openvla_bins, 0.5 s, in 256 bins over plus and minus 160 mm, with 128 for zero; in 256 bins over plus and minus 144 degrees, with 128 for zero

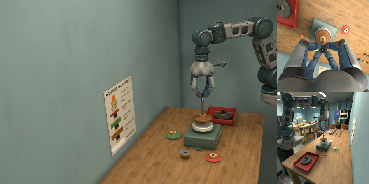R 302 5 1395, 8 94 32, -74 27 -61, 22, tips 0 -20 156, 21 0 157, 0 21 157, -20 0 157. Base. Camera 724, -8 -94 -32

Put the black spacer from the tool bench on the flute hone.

129 138 132 128 128 128 12 128 128 128 128 128 128 128 128 128 128 128 128 128 128 128
